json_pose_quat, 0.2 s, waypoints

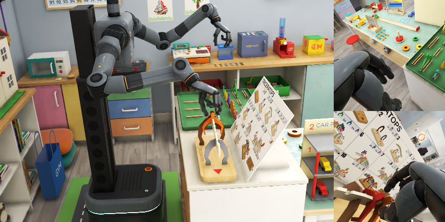R 487 -587 195, 7 -32 -94, 95 -27 16, 17, tips 17 23 123, 26 70 125, 6 44 75, -13 40 66. L 633 274 255, -22 -24 -95, -92 36 12, 42, tips 17 -17 124, 26 -76 125, 6 -76 124, -13 -40 66. Base. Camera 344 -1961 814, -2 92 -40, 100 0 -6
{"right": {"position": [0.487, -0.587, 0.195], "rotation": [0.152, 0.796, 0.582, -0.068], "gripper": 0.017, "thumb": [0.017, 0.023, 0.123], "index": [0.026, 0.070, 0.125], "middle": [0.006, 0.044, 0.075], "ring": [-0.013, 0.040, 0.066]}, "left": {"position": [0.633, 0.274, 0.255], "rotation": [0.160, 0.563, -0.810, 0.038], "gripper": 0.042, "thumb": [0.017, -0.017, 0.124], "index": [0.026, -0.076, 0.125], "middle": [0.006, -0.076, 0.124], "ring": [-0.013, -0.040, 0.066]}, "base": [0.000, 0.000, 0.000]}

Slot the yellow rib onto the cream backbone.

{"right": {"position": [0.487, -0.561, 0.199], "rotation": [0.170, 0.756, 0.629, -0.066], "gripper": 0.023, "thumb": [0.017, 0.019, 0.123], "index": [0.026, 0.074, 0.125], "middle": [0.006, 0.044, 0.074]}, "left": {"position": [0.633, 0.275, 0.255], "index": [0.027, -0.076, 0.125], "middle": [0.006, -0.077, 0.124]}}
